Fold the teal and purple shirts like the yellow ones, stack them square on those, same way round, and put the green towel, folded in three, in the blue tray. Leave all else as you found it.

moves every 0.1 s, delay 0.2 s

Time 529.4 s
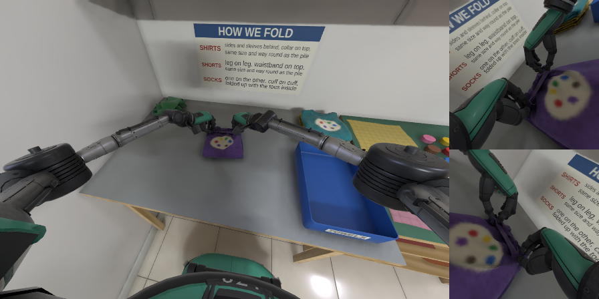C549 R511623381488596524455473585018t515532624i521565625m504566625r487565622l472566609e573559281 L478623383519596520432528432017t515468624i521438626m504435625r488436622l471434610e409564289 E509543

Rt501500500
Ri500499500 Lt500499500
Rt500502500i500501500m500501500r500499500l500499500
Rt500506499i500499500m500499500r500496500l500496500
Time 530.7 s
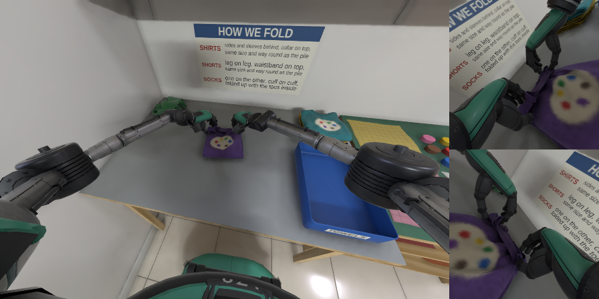C549 R511624388487595527458470586021t515531623i521567625m504567625r487564622l472566609e566559283 L479624389521595522435530431028t515475624i521432625m504432626r487431621l472429609e414566291 E509543

R504474506501503500500t500495501r500506500 L497474506501497500500
R504466498499503499500i500501500 L496466499499497501500
R505466492497503499500e525481501 L495466493498497502500
R504469487495503498500 L495470488496497504500e481479500
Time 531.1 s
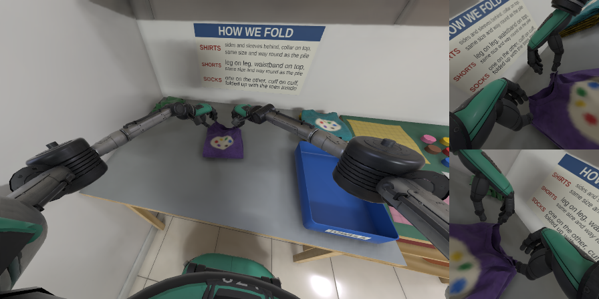C549 R512615392487595529461468586027t515526624i521568625m504568625r487568622l473570609e566556284 L478615393521595524438532429028t515475624i521432625m504432626r487431621l472429609e414563293 E509543

R504475481493504497500 L495475483494496505500
R503477476492504497500 L494475479493496505500
R503480475493503497500 L495480477494496505500
R502484479494502498500 L496483481495497504500
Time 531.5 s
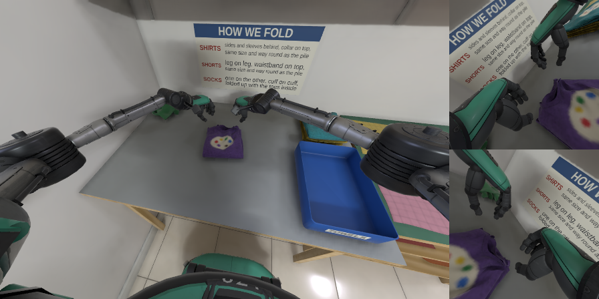C549 R514604385492597522465476591027t515526624i521568625m504568625r487569622l473571609e576549284 L476604387515597518440524424028t515475624i521432625m504432626r487431621l472429609e406555292 E509543

R501490487496502499500 L498490487
R500495495 L499495495498499501500
R500499499
hold
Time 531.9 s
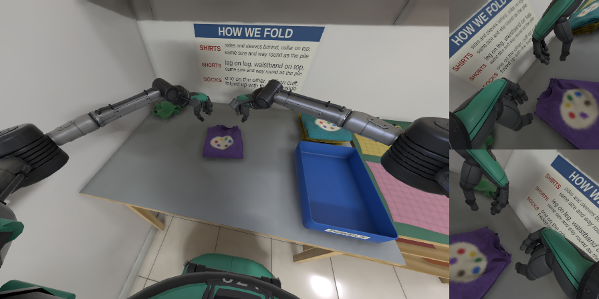C549 R515600379494598517468482593027t515526624i521568625m504568625r487569622l473571609e580546283 L475600381510598515441518421028t515475624i521432625m504432626r487431621l472429609e403553290 E509543

hold
hold
R500499499 L500498499
Re502500502 Le498502501
R500498500e504503503 Le497506502
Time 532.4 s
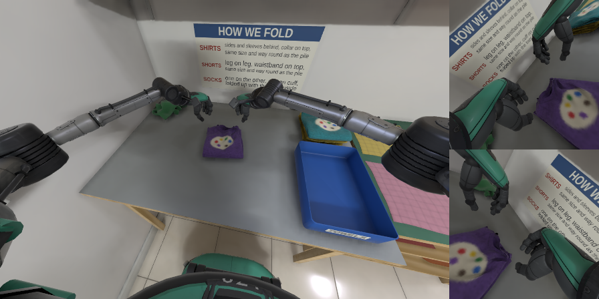C549 R515600379494598517467482593027t515526624i521568625m504568625r487569622l473571609e580546283 L475599381510598514442517421028t515475624i521432625m504432626r487431621l472429609e403553290 E509543

Re505507504 L499500500e496510503
Re506509504 Le495511503
Re507511504 Le495512504
Re507513505 Le495515504
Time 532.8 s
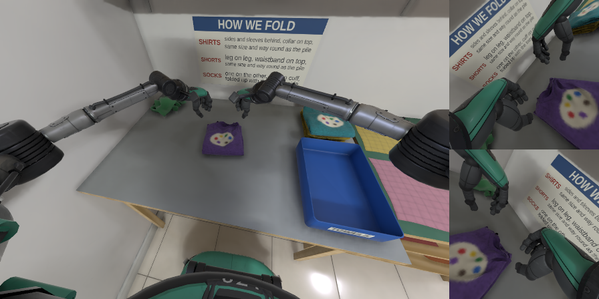C550 R514594377494598517467482593027t515526624i521568625m504568625r487569622l473571609e582543282 L474594379510598514442517421028t515475624i521432625m504432626r487431621l472429609e401550289 E509543

R501498499e508514506 Le495516505
Re507515506 Le495517505
Re507515506 Le496517505
Re506515507 Le496517505
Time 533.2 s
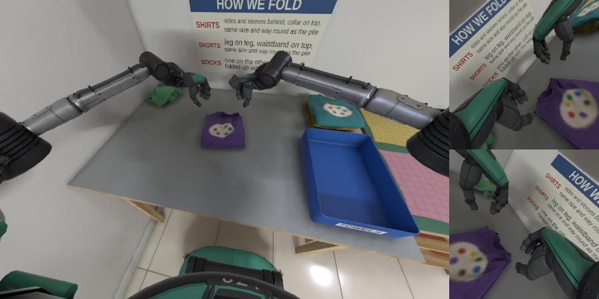C553 R514584373494598517467482593027t515526624i521568625m504568625r487569622l473571609e584538280 L474584375510598514442517421028t515475624i521432625m504432626r487431621l472429609e398546287 E509543

Re505515507 Le496518506
R499500500e505516508 Le496518506
Re504514507 L500499500e497516506
Re504512506 L500500500e498514505
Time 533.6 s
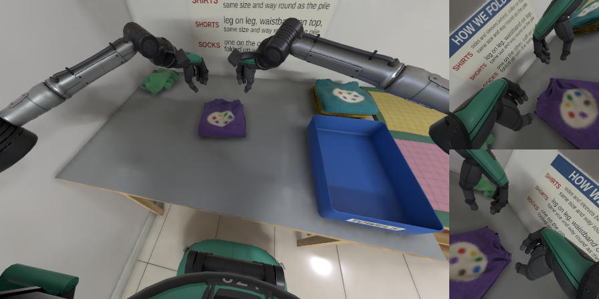C555 R513573368494598517467482593027t515526624i521568625m504568625r487569622l473571609e586534278 L473573370510598514442518421028t515475624i521432625m504432626r487431621l472429609e396543284 E509543

R500499499e503509504 L500499500e499510504
Re501507503 L500501499e499508503
R500501499 Le500505502
R500500500
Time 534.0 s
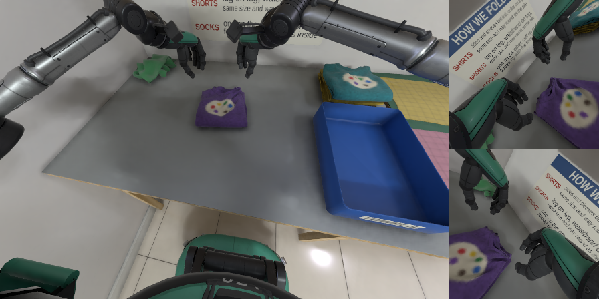C557 R512566365494598517467482593027t515526624i521568625m504568625r487569622l473571609e587531277 L472565367510598514442517421028t515475624i521432625m504432626r487431621l472429609e395540283 E509543

hold
R500500500
hold
hold
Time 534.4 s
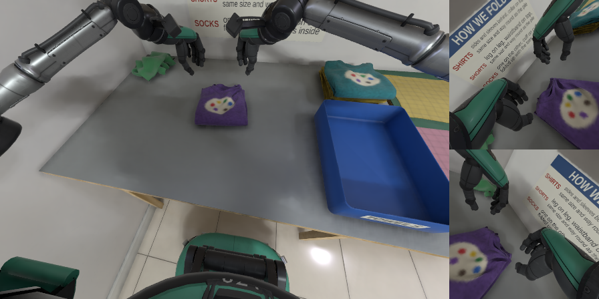C557 R512565364494598517467482593027t515526624i521568625m504568625r487569622l473571609e587530277 L472564367510598514442517421028t515475624i521432625m504432626r487431621l472429609e395540283 E509543

R499506504498500498500t500498500i500502500m500502500r500502500l500502500 L502506504499498502500t500502500i500498500m500498500r500498500l500498500
R498511508496501497500t500493500i500507500m500507500r500507500l500507500 L503512508498496504500t500508500i500492500m500492500r500493500l500492500
R496519514494502495500t500492500i500508500m500508500r500508500l500508500 L506519515496493506500r500493500
R496524518493502493500 L507523519495490508500
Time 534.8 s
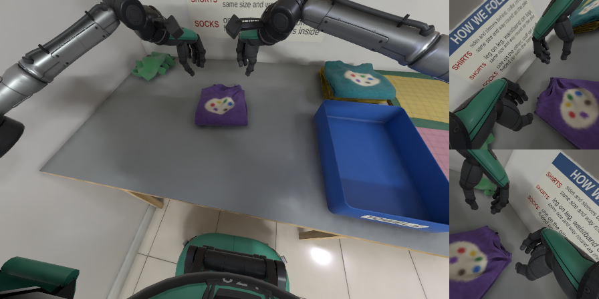C557 R512567366496599514467485593032t515524624i521571625m504570625r487571622l473573610e584530278 L473567368507599513443515419033t515477624i521429625m504429626r487428621l472427609e397540284 E509543

R496527519493502492500 L508526520495489509500r500498500
R496527517493502492500 L507527517495489509500
R496529513493502494500 L506529512495491508500
R497531509494501495500 L505531508495493506500
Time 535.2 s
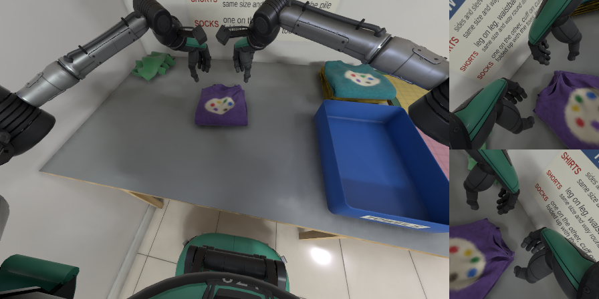C557 R511577372506600504469498595044t515518624i521576625m504576625r487577622l473579609e571532283 L475577375495600505454503411044t515482624i521424625m504424626r487423621l472422609e408541291 E509543

R498533506496500496500 L503533505496495504500
R499531504497500497500 L502532502497497503500e510506503
R500526501 L501526501498498502500
R500519500 L501518500
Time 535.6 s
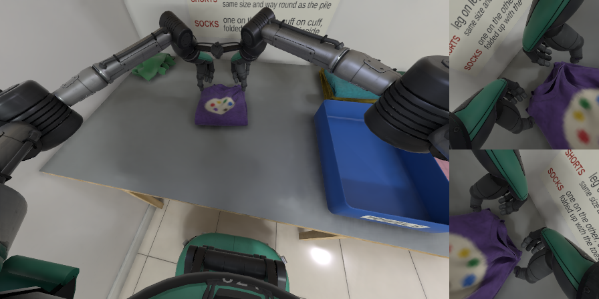C557 R510590375512599496469507595044t515517624i521576625m504576625r487577622l473579609e561536284 L476590377488599498461494408044t515483624i521424625m504424626r487423621l472422609e415544294 E509543

L500510499
R500504499
R500504500 L499504500
R500504500 Li500500501
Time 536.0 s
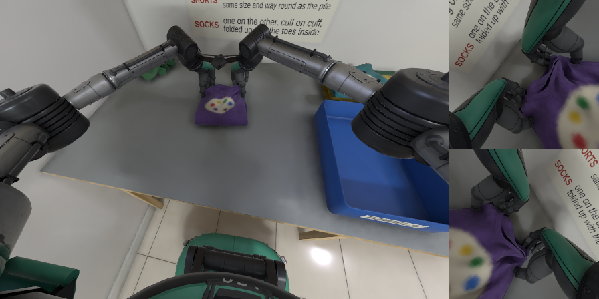C557 R510594376512599497470507595044t515517624i521576625m504576625r487577622l473579609e560538285 L476594378488599498462493408044t515482624i521423625m504424626r487423621l472422609e415545295 E509543

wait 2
Rt500506500i500496501m500496501r500495500l500496500 Lt500495500i500505500m500506500r500505500l500506500
Li500506500
Rm500495500r500495500 Lm500506500r500505500l500506500
Rt500505500i500494500m500494500r500495500l500496500 Lt500496500i500506500m500506500r500505500l500506500
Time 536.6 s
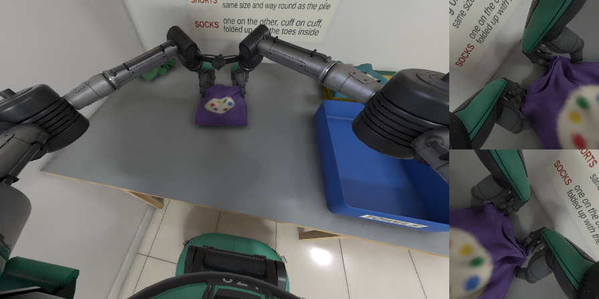C557 R510594376512599497470506595040t515520624i521575625m504575625r487575622l473577609e560538285 L476594378488599498462494408041t515481624i521425626m504426626r487426621l472425609e415545295 E509543

Ri501493500m500494500r500495500l500496500 Lt500496500i501506500m500506500r500505500l500505500
Rt500504500m500495500r500495500l500496500 Lt500496500i501507500m500506500r500505500l500505500
Rt500504500i500493500m500494500r500494500l500496500 Lt500495500i500507500m500506500r500505500l500505500
Rt500504500i500493500m500494500r500495500l500495500 Lt500495500i500507500m500506500r500505500l500505500
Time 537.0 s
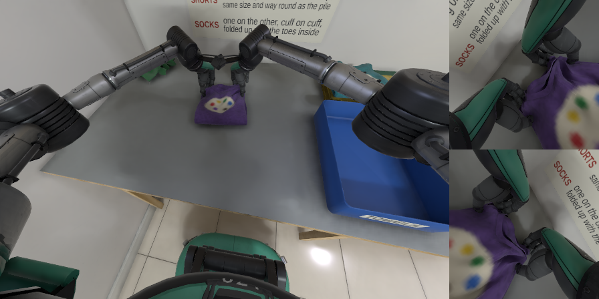C557 R510594376512599498470506595030t515525624i521572626m504568626r487568622l473572609e560538285 L476594378488599498462494408031t515478624i521430626m504434626r487432621l472432609e415545295 E509543

Rt500505500i500492499m500494500r500494500l500495500 Lt500494500i500508500m500506500r500505500l500505500
Rt500505500i500492499m500494499r500494500l500495500 Lt501494499i500508499m500506499r500505500l500505500
Rt500505500i500492500m500494500r500494500l500494500 Lt501493499i500509499m500506499r500505500l500505500
Rt500505500i500494500m500495500r500494500l500494500 Lt501495499i500508499m500506499r500505500l500505500
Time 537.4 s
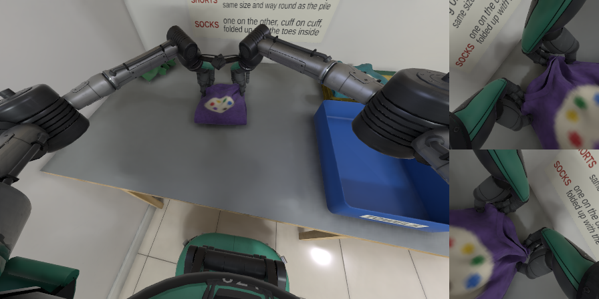C557 R510594376512599497470506595019t515529625i521566626m504561626r487562622l473566610e560538285 L476594378488599498462494408022t514476625i521437626m504441626r487438621l472438609e415545295 E509543

Rt500505500i500493500m500495500r500494500l500494500 L500504500t500498500i500507500m500505500r500505500l500505500
Rt500506500i500492499m500494500r500494500l500494500 Li500507500m500505500r500505500l500505500
Rt500506499i500492499m500494499r500494500l500494500 Li500507499m500506500r500505500l500505500
Rt500507499i500492499m500494499r500494500l500494500 Li500508498m500506499r500505500l500505500
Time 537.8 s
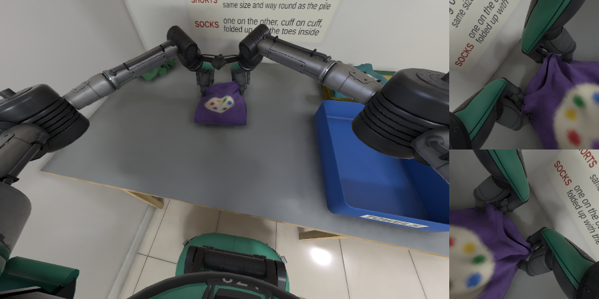C557 R510594376512599497470506595008t515534625i521560626m504555626r487554622l472559610e560538285 L476594378488599498462493408014t514475625i521445626m504446626r487444622l472444609e416545295 E509543

Rt500507499i500493499m500494499l500494500 Lt501490498m500503498r500507500l500505500
Rt500503499i500494499l500495500 Lt503477494i498512496m501505497r500505500
Rt500502499i500493498 Lt504466488i498517492m501508495
Rt501511497i500494498 Lt504465486i498518491m501509495
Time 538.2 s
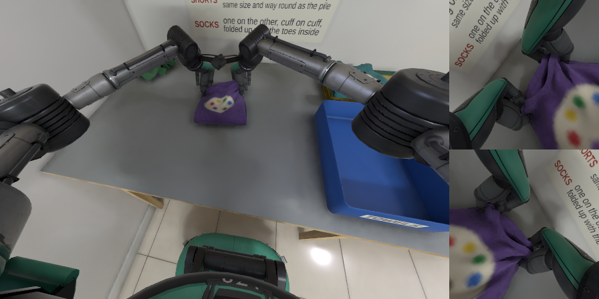C557 R510594376512599497470507595001t515537625i521554626m504551626r487548622l472552610e560538285 L476594378488599498462493408009t514474625i522450626m504450626r487451622l472450609e416545295 E509543

Rt502524491i499489495m501494496
Rt504535484i498484492m501491494 Lt504469487i499519491m501509495
Rt504537483i498482492m501490494 Lt504469487
Rt504536483m501489494 Lm500510495
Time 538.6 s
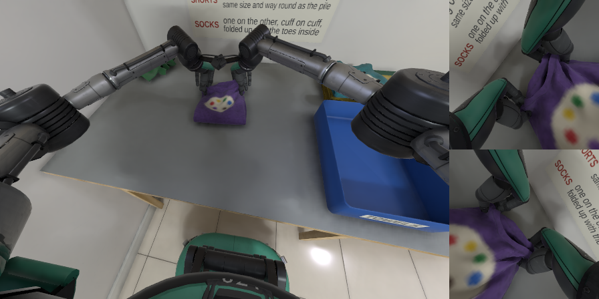C557 R510594376512599497470507595000t515537625i521552626m504550626r487547622l472549610e560538285 L476594378488599498462493408002t515467623i520451625m504450625r487453622l472451609e416545295 E509543

Ri495483492 Lt504468486
Ri497481491m502490495 Li497520490m500511495
Ri498480491 Lt504467486
hold
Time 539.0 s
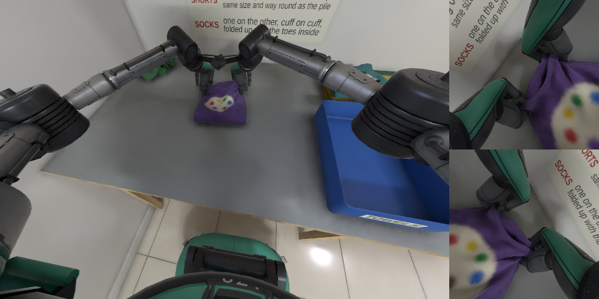C557 R510594375512599497470507595000t513540624i520553626m503549625r487547622l472549610e560538285 L476594378488599498462493408001t515467624i522451625m502451625r487453622l472451609e416545295 E509543

Lm503510495
hold
hold
R500497499501500501500 L499498500502500499500
R500490498504500501500e515493499 L499490499505500498500
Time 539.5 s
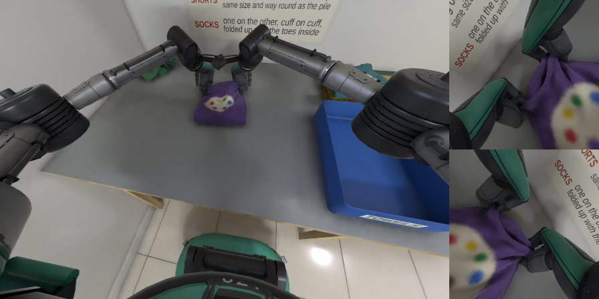C557 R510594376512599497470507595000t515540625i521553626m508549626r487547622l472549610e560538285 L476594378488599498462493408001t515467624i521450625m502452625r487453622l472451609e416545295 E509543

R500479497508500502500 L499480498508500497500
R500470496510500503500 L499471495510500496500
R500466493510500504500t503527488i498484493m497492496 L498467493511500495500
R500467491510500504500t502519493i499488496m497494497 L498467491510500495500
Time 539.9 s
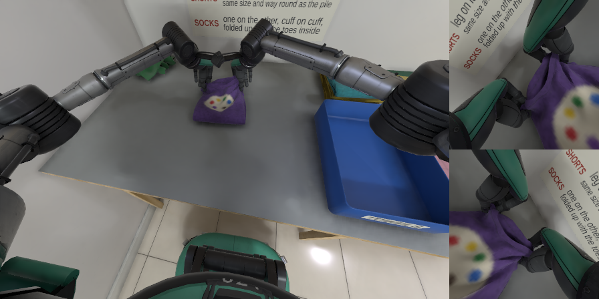C557 R510587374510599506470497595000t515540625i521553626m508549626r487547622l472549610e568535283 L476587377491599507462503408000t515466624i521450626m502452625r487453622l472451609e410544292 E509543

R500469490510500504500t502517494i500489496 L499469491510500496500
R501470490510500503500t504521492i501487495m499494497 L500470491510500496500
R501476492508500503500t504525490i498486494m500492496e517491494 L499476491508500497500e486493492
R500482494506500502500t503524491i498487495 L499482493505500498500m503510495
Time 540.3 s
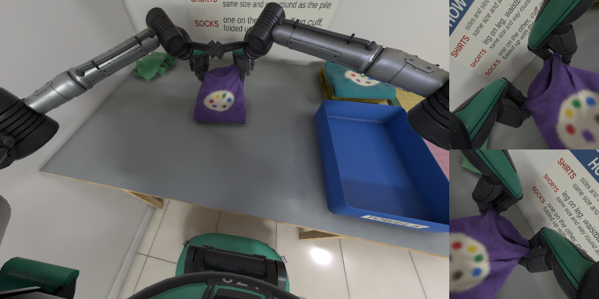C557 R510574372505598520470482594000t514538625i522552626m504548626r487547622l472549610e578532281 L476574374497598522463519409000t515466624i521450626m502452625r487453622l472451609e403543288 E509543

R500490497t503521493i499489496m501494498 L499490497503500499500
Rt503520493i500489496 L500497499
Rt503520493 L500500500
hold
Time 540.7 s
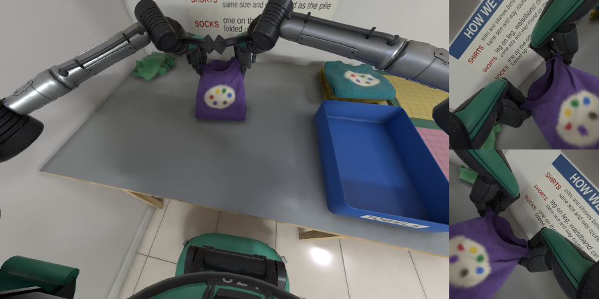C557 R510569370503597526471476593000t514538625i522551626m504548626r487547622l472549610e581530280 L476569373499596527463525410000t515466624i521450626m502452626r487453622l472451609e400541287 E509543

R500500499
hold
hold
hold
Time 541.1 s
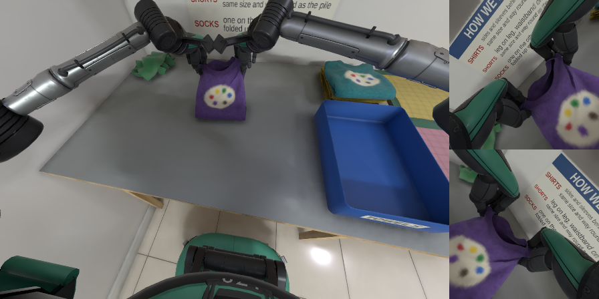C557 R510569370503597525471477593000t514538625i522551626m504548626r487547622l472549610e581530279 L476569373499596527463524410000t515466624i521450626m502452626r487453622l472451609e400541287 E509543

R500491496501499501500 L500491495501501499500
R501481491503498501500 L500481490503501498500
R502468485505498502500 L500468483505501498500
R502460480506498502500 L501461478506500498500
R503456480507498502500t503522492i498488495m501494496 L501457478506501497500
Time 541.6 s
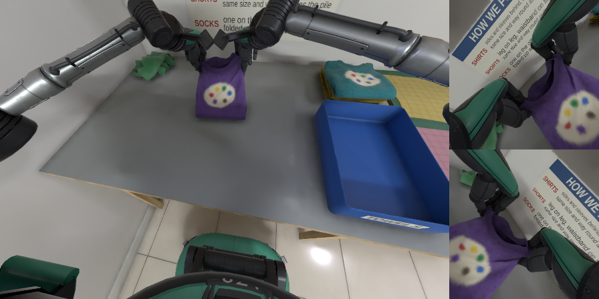C557 R510563367501596529469473591000t514538625i522551626m504548626r487547622l472549610e584529278 L476563369501595530463528412000t515466624i521450626m502452626r487453622l472451609e398540285 E509543

R505457484507497502500t503525490i498487495e517485490 L503457481506501497500
R510459490505497502500t504528489i497485494m501493496e516484490 L507458487505500498500e500486502
R515458495503496502500t503527489i497486494m500493496e514484490 L514459491503499499500
R523458497502496501500t503520493i499489496m500495497 L523458493502499499500
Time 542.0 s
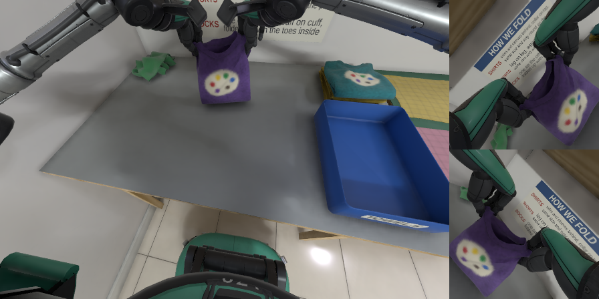C557 R512545361497593538467464587000t514539625i521552626m505548626r487547622l472549610e592523274 L477545362505592538463537415000t515465624i521450626m502452626r487453622l472451609e395535283 E509543

R530459497502496501500 L530460493502499499500
R535464496502497501500m500494497 L535464492502498499500
R538471496501497501500 L538471492
R540481496501497500500 L540481493501498500500
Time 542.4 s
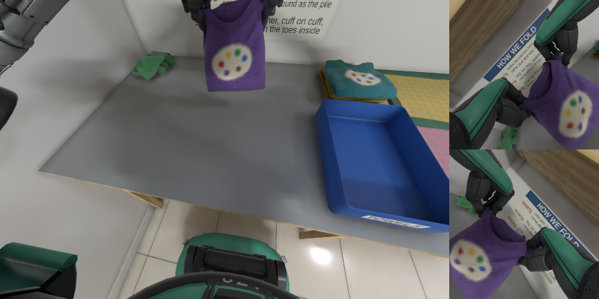C557 R523529360494591540463460584000t515540625i521554627m504548626r487547622l472549610e599518268 L488529359505591541466540415000t515465624i521450626m502452626r487453622l472451609e404529291 E509543

R543488497500497500500e521500480 L542488494501498500500e537487516
R545493498e520501479 L546493494501498500500e539487514
R546493498500498500500e518502479 L547493494501498500500e540488512
R540495498 L540496495500498500500
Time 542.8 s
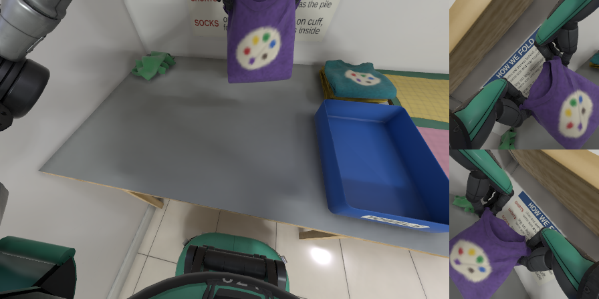C557 R540523359492591541460460582000t515540625i522554627m503548626r487547622l472549610e607519260 L505523357504591542468541414000t515465624i521450626m502452626r487453622l472451609e419524297 E509543

R529497498 L529497497
R514499499 L514498499
L504499499
L499499499
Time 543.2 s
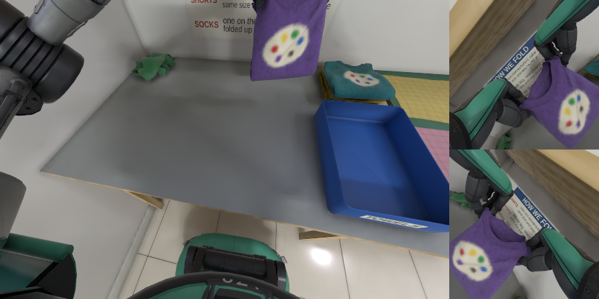C557 R552522359491591541459460582000t515540625i522554627m503548626r487547622l472549610e611520255 L517523356503591541469540414000t515465624i521450626m502452626r487453622l472451609e431522300 E509543

hold
hold
hold
hold
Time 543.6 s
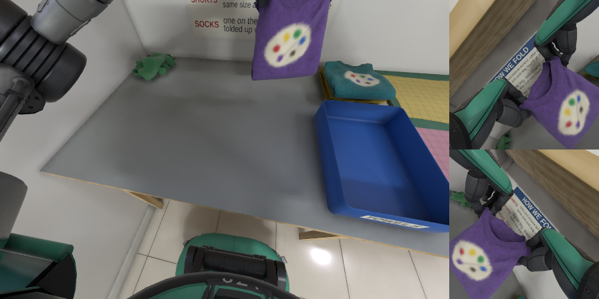C557 R552522359492591541459460582000t515540625i522554627m503548626r487547622l472549610e611520255 L518522356503591542469541414000t515465624i521450626m502452626r487453622l472451609e431522300 E509543

R500499499
hold
hold
B501499499
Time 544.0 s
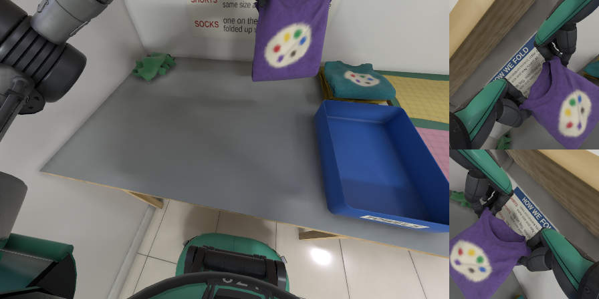C557 R552522359492591541459460582000t515540625i522554627m503548626r487547622l472549610e611520255 L518523356503591542469541414000t515465624i521450626m502452626r487453622l472451609e431522300 E509543

B505492494
B512480485
B520468476
B526458468
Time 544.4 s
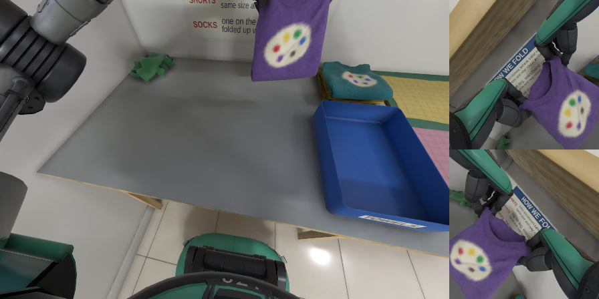C557 R552522359492591541459460582000t515540625i522554627m503548626r487547622l472549610e613520255 L518522356504591542470541414000t515465624i521450626m502452626r487453622l472451609e433522301 E509543

B529452463
B530449461
B530451462
B527456466
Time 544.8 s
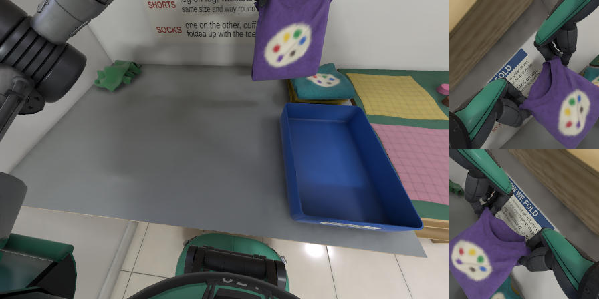C557 R552523358492591540459460582000t515540625i522554627m503548626r487547622l472549610e611520254 L518523356503591541469540414000t515465624i521450626m502452626r487453622l472451609e431522300 E509543

B522465473
B515476482
B507489491
hold
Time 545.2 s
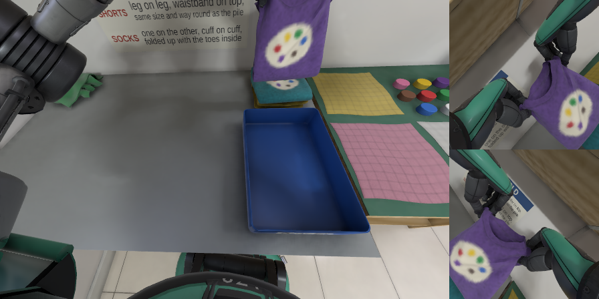C557 R552523358491591540459460582000t515540625i522554627m503548626r487547622l472549610e610520254 L518523356503591541469540414000t516465624i521450626m502452626r487453622l472451609e430522300 E509543

hold
hold
hold
L503501501500500500500
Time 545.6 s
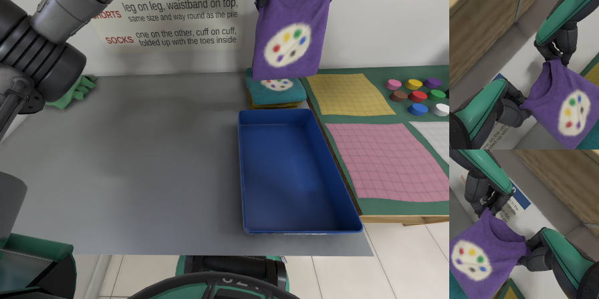C557 R552522359492591541459460582000t515540625i522554627m503548626r487547622l472549610e612520255 L518522356504591542470541414000t516465624i521450626m502452626r487453622l472451609e432522301 E509543

hold
hold
R499499499
hold
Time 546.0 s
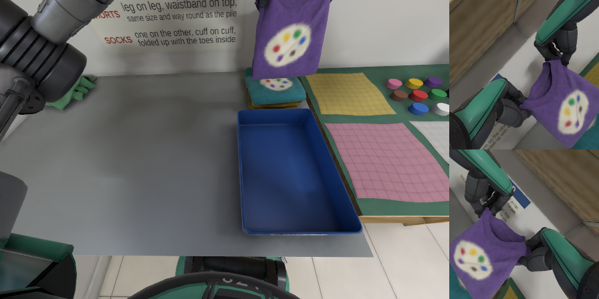C557 R552522359492591541459460582000t515540625i522554627m503548626r487547622l472549610e611520255 L518523356504591542470541414000t516465624i521450626m502452626r487453622l472451609e431522300 E509543

hold
hold
hold
hold
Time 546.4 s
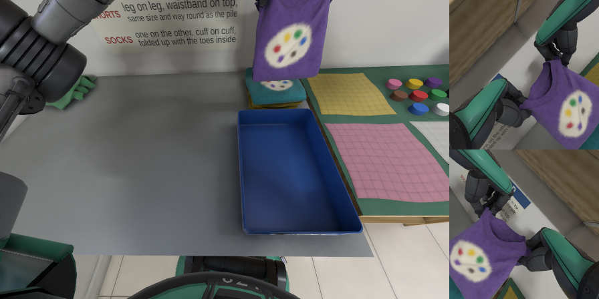C557 R552522359492591540459460582000t515540625i522554627m503548626r487547622l472549610e611520255 L518523356504591542470541414000t516465624i521450626m502452626r487453622l472451609e431522300 E509543

hold
hold
hold
hold
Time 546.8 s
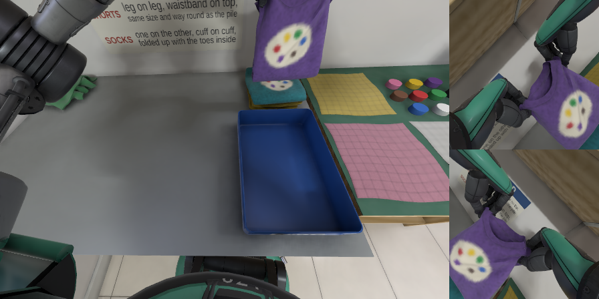C557 R552522359492591541459460582000t515540625i522554627m503548626r487547622l472549610e611520255 L518523356504591542470541414000t516465624i521450626m502452626r487453622l472451609e431522300 E509543

hold
hold
R501505499 L501506499
R502513499 L502513500
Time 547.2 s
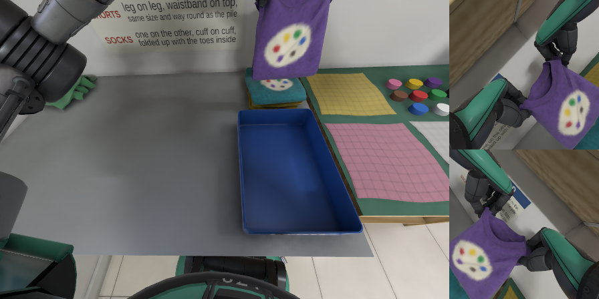C557 R552522359492591541459460582000t515540625i522554627m503548626r487547622l472549610e611520255 L518523356504591542470541414000t516465624i521450626m502452626r487453622l472451609e431522300 E509543

R504522499 L504522500
R505528500 L505527500
R505531500 L504530500
R503531501 L502530501
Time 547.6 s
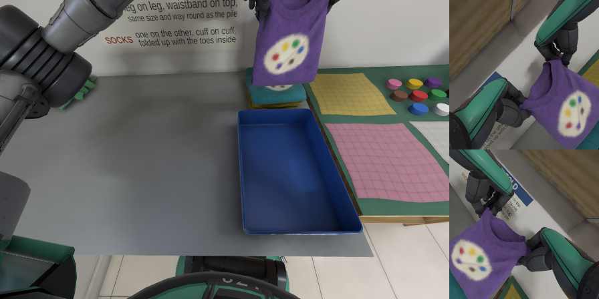C557 R553530358492591541459460582000t515540625i522554627m503548626r487547622l472549610e613524253 L519530356504591542470541414000t516465624i521450626m502452626r487453622l472451609e431526301 E509543

R501529506 L501529506
R499528511 L500528511e497510499
R499527516 L499527516
R499526518 L498525519
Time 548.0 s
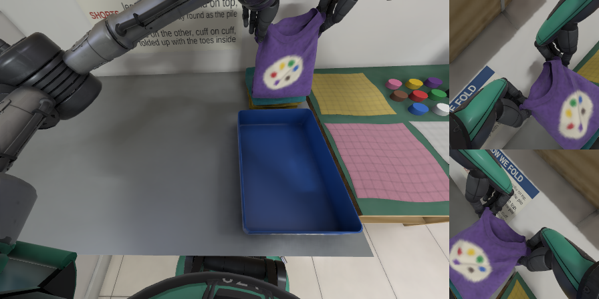C557 R554542361492591541459460582000t515540625i522554627m503548626r487547622l472549610e613528252 L520542358504591542469541414000t516465624i521450626m502452626r487453622l472451609e430532300 E509543

R499524519e493506510 L499525520
R499523520e491505512 L499523521
R500522521 L499523521
R499522522 L499521522
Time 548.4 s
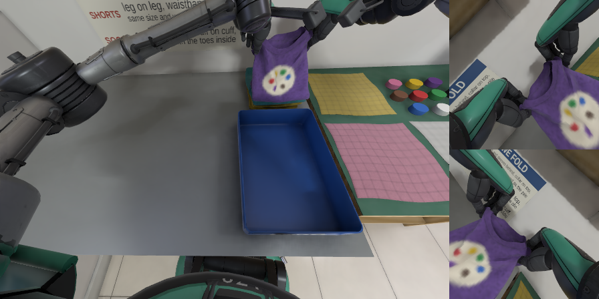C557 R554552368492591540459460582000t515540625i522554627m503548626r487547622l472549610e610531257 L519553366503591541469540414000t516465624i521450626m502452626r487453622l472451609e430536300 E509543

R499523521501501500500t502522492i498485495m501494497 L499522522
R499522521t503525489i498484493m501493496 L500522521500501500500
R500523520t503529488i498482493m501492496 L499523521
R500523520t504532485i498481492m502492495 L499524521
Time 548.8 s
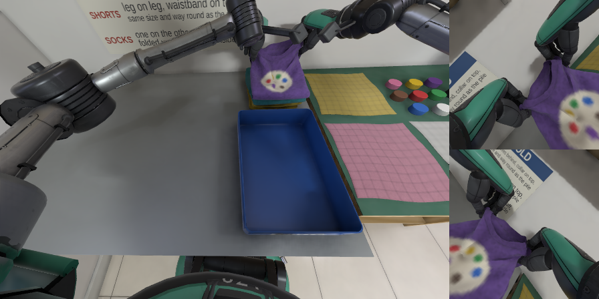C557 R554562377492591541460460582000t514539625i521553626m503547626r487547622l472549610e605535262 L519562375504591541469540414000t516465624i521449626m502452626r487453622l472451609e432540300 E509543

R500524520500501500500t505535483i498479491m502491495 L499524520501501499500e506506500
R500524518t505536482 L500523518
R500519514 L500519515
R500514510501501500500t503533484i496481491m498492495 L500515511
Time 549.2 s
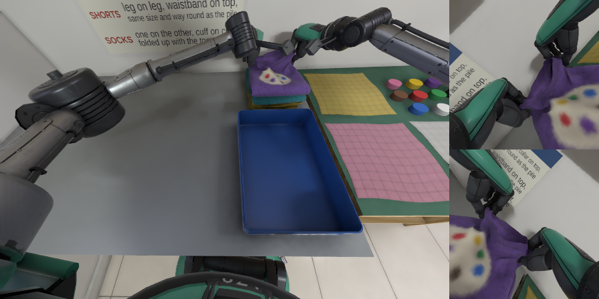C557 R553571385492591540460460583000t516540625i523552626m507547626r487547622l472549610e599538267 L519571383504591542468541414000t516465624i521449626m502452626r487453622l472451609e435542300 E509543

R500507505t502525490i497485494m498494496 L500507506
Rt501519493i497488495m498495497
Ri497487495
hold
